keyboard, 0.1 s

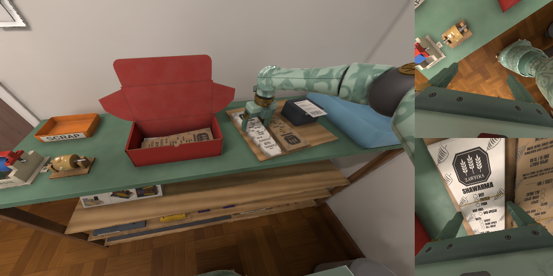R 208 418 476, 0 100 1, 95 0 30, 99. L -412 219 157, 8 100 5, 82 -3 -57, 110. Base. Head -10 46. Camera 449, 0 72 70, 100 0 0

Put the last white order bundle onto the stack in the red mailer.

R> f1
